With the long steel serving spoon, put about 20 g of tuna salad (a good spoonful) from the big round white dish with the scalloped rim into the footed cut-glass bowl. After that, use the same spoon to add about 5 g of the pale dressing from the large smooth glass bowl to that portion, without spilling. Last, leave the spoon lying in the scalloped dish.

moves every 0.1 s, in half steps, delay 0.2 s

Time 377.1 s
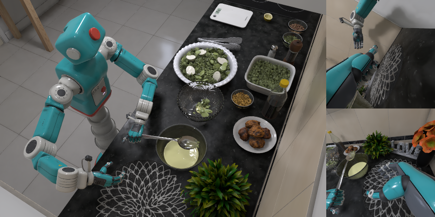C554 R452707339541550576578523442041t510506582i514556582m503556582r492556581l482558572e384704356 L459740377491584446533554578000t536434551i515469537m503470535r492472532l480472531e471730462

L498460502509500559500
L507480503508500545500
L509498502507500529500
L505510503503500514500
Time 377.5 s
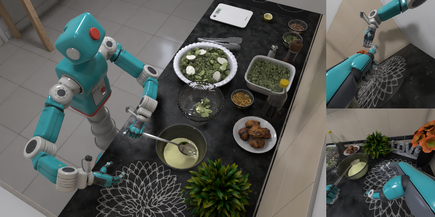C554 R452707339541550576578523442041t510506582i514556582m503556582r492556581l482558572e384704356 L457731378457576452510557582000t536434551i515469537m503470535r492472532l480472531e471728460

L501514504
hold
L498502502
hold
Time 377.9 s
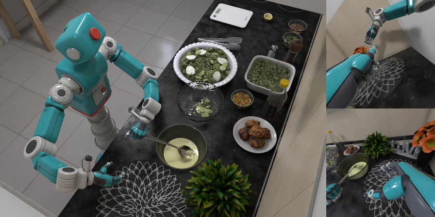C554 R452707339541550576578523442041t510506582i514556582m503556582r492556581l482558572e384704356 L457733378449573454504556583000t536434551i515469537m503470535r492472532l480472531e470730460

hold
L499498504
L501502504498500490500
L501514504491500451500
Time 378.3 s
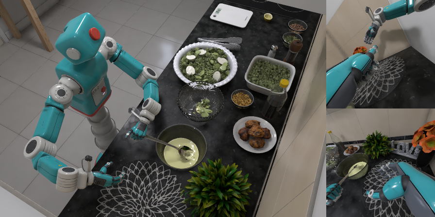C554 R452707339541550576578523442041t510506582i514556582m503556582r492556581l482558572e384704356 L457733378449573454504556583000t536434551i515469537m503470535r492472532l480472531e470730460

L501524504484500413500
L507524503483500418500e512488509
L511516502489500445500e507490505
L505500503e504492499
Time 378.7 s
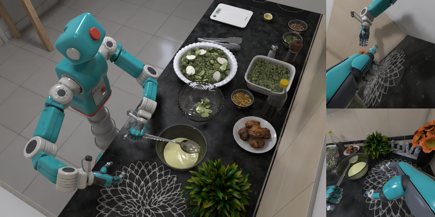C554 R452707339541550576578523442041t510506582i514556582m503556582r492556581l482558572e384704356 L459737377480583448526556579000t536434551i515469537m503470535r492472532l480472531e471729461

L495488503499500496500
L489488505501500504500
L489496505
L491500504
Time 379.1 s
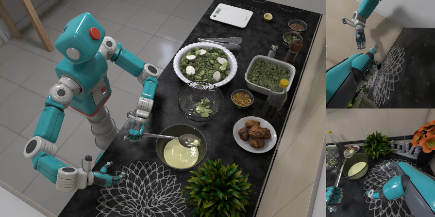C554 R452707339541550576578523442041t510506582i514556582m503556582r492556581l482558572e384703356 L460738377493584446534553577000t536434551i515469537m503470535r492472532l480472531e472728462

hold
hold
L499498504
hold
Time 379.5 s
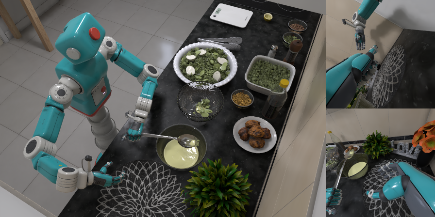C554 R452707339541550576578523442041t510506582i514556582m503556582r492556581l482558572e384703356 L459738377492584446534553578000t536434551i515469537m503470535r492472532l480472531e472728462

hold
hold
hold
hold
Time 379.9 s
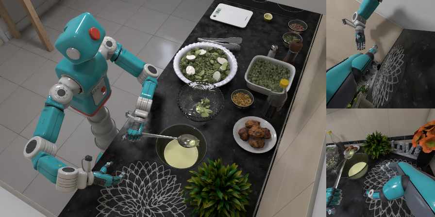C554 R452707339541550576578523442041t510506582i514556582m503556582r492556581l482558572e384703356 L459738377492584446534553578000t536434551i515469537m503470535r492472532l480472531e472728462

hold
hold
hold
hold
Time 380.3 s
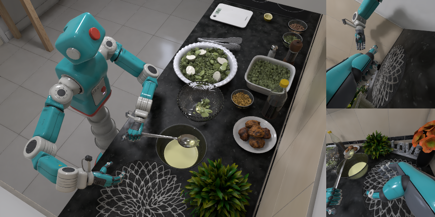C554 R452707339541550576578523442041t510506582i514556582m503556582r492556581l482558572e384703356 L459738377492584446534553578000t536434551i515469537m503470535r492472532l480472531e472728462

hold
hold
hold
hold
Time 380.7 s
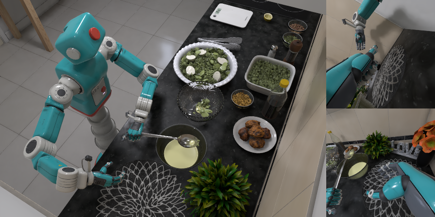C554 R452707339541550576578523442041t510506582i514556582m503556582r492556581l482558572e384703356 L459738377492584446534553578000t536434551i515469537m503470535r492472532l480472531e472728462

hold
hold
hold
hold
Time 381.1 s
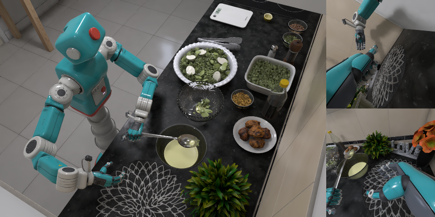C554 R452707339541550576578523442041t510506582i514556582m503556582r492556581l482558572e384703356 L459738377492584446534553578000t536434551i515469537m503470535r492472532l480472531e472728462

hold
hold
hold
hold
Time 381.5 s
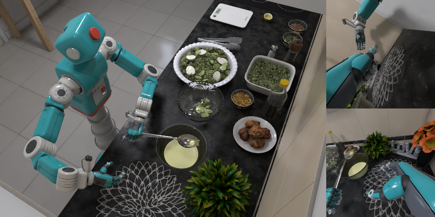C554 R452707339541550576578523442041t510506582i514556582m503556582r492556581l482558572e384703356 L459738377492584446534553578000t536434551i515469537m503470535r492472532l480472531e472728462

hold
hold
hold
hold
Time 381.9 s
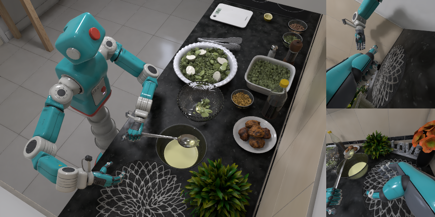C554 R452707339541550576578523442041t510506582i514556582m503556582r492556581l482558572e384703356 L459738377492584446534553578000t536434551i515469537m503470535r492472532l480472531e472728462

hold
hold
hold
hold
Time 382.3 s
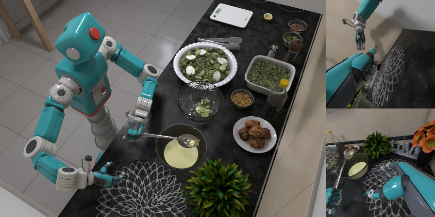C554 R452707339541550576578523442041t510506582i514556582m503556582r492556581l482558572e384703356 L459738377492584446534553578000t536434551i515469537m503470535r492472532l480472531e472728462

hold
hold
hold
hold
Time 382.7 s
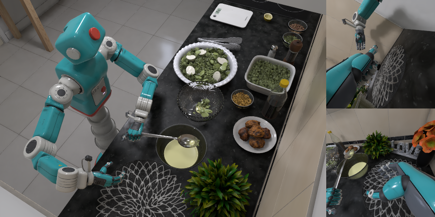C554 R452707339541550576578523442041t510506582i514556582m503556582r492556581l482558572e384703356 L459738377492584446534553578000t536434551i515469537m503470535r492472532l480472531e472728462

hold
hold
hold
hold
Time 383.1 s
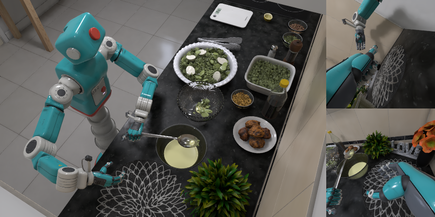C554 R452707339541550576578523442041t510506582i514556582m503556582r492556581l482558572e384703356 L459738377492584446534553578000t536434551i515469537m503470535r492472532l480472531e472728462

hold
hold
hold
hold
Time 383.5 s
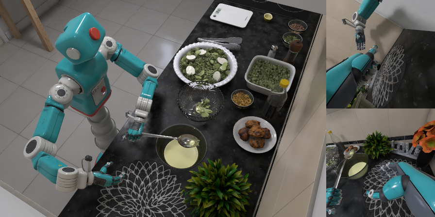C554 R452707339541550576578523442041t510506582i514556582m503556582r492556581l482558572e384703356 L459738377492584446534553578000t536434551i515469537m503470535r492472532l480472531e472728462

hold
hold
hold
hold
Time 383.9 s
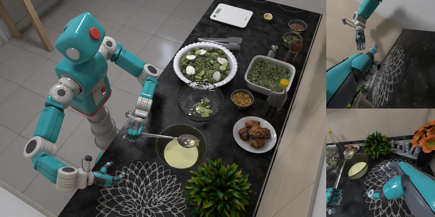C554 R452707339541550576578523442041t510506582i514556582m503556582r492556581l482558572e384703356 L459738377492584446534553578000t536434551i515469537m503470535r492472532l480472531e472728462

hold
hold
hold
hold
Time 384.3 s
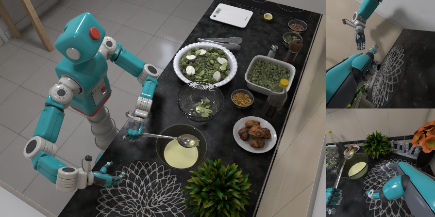C554 R452707339541550576578523442041t510506582i514556582m503556582r492556581l482558572e384703356 L459738377492584446534553578000t536434551i515469537m503470535r492472532l480472531e472728462

hold
hold
hold
hold
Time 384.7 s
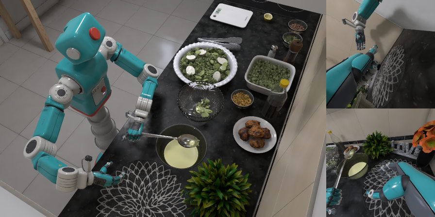C554 R452707339541550576578523442041t510506582i514556582m503556582r492556581l482558572e384703356 L459738377492584446534553578000t536434551i515469537m503470535r492472532l480472531e472728462

hold
hold
hold
hold
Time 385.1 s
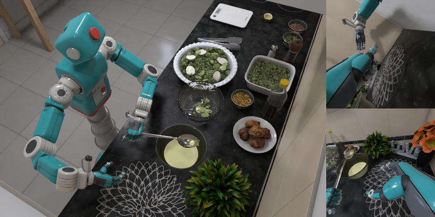C554 R452707339541550576578523442041t510506582i514556582m503556582r492556581l482558572e384703356 L459738377492584446534553578000t536434551i515469537m503470535r492472532l480472531e472728462

hold
hold
hold
hold
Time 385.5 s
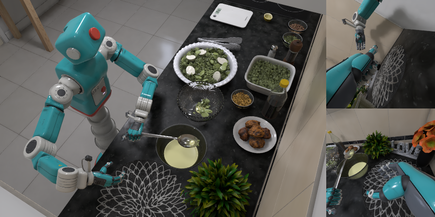C554 R452707339541550576578523442041t510506582i514556582m503556582r492556581l482558572e384703356 L459738377492584446534553578000t536434551i515469537m503470535r492472532l480472531e472728462

hold
hold
hold
hold
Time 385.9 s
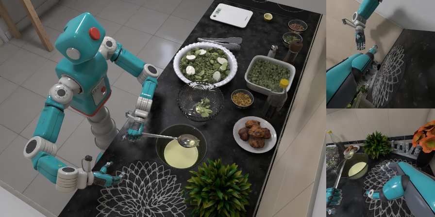C554 R452707339541550576578523442041t510506582i514556582m503556582r492556581l482558572e384703356 L459738377492584446534553578000t536434551i515469537m503470535r492472532l480472531e472728462

hold
hold
hold
hold
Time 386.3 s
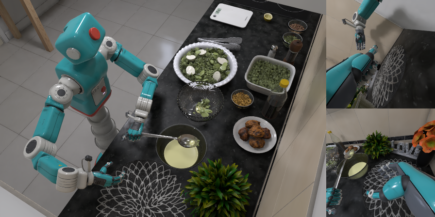C554 R452707339541550576578523442041t510506582i514556582m503556582r492556581l482558572e384703356 L459738377492584446534553578000t536434551i515469537m503470535r492472532l480472531e472728462

hold
hold
hold
hold
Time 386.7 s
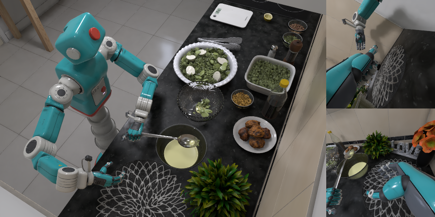C554 R452707339541550576578523442041t510506582i514556582m503556582r492556581l482558572e384703356 L459738377492584446534553578000t536434551i515469537m503470535r492472532l480472531e472728462

hold
hold
hold
hold
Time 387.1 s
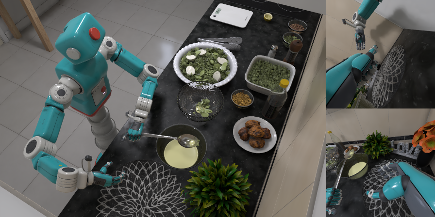C554 R452707339541550576578523442041t510506582i514556582m503556582r492556581l482558572e384703356 L459738377492584446534553578000t536434551i515469537m503470535r492472532l480472531e472728462

hold
hold
hold
hold
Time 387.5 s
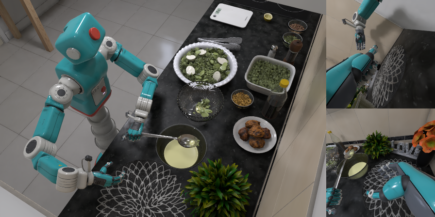C554 R452707339541550576578523442041t510506582i514556582m503556582r492556581l482558572e384703356 L459738377492584446534553578000t536434551i515469537m503470535r492472532l480472531e472728462

hold
hold
hold
hold
